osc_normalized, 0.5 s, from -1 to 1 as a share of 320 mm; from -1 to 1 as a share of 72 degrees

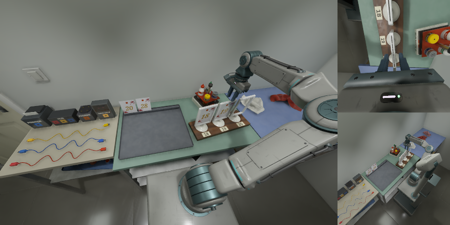R 458 -323 265, 0 -1 -100, 99 15 0, 28. Base. Camera 1 136 714, 66 -12 -74, -17 -98 0

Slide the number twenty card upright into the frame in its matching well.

[0.060, 0.242, -0.008, -0.014, 0.003, -0.007, 0.49, 0.000, 0.000, 0.000]
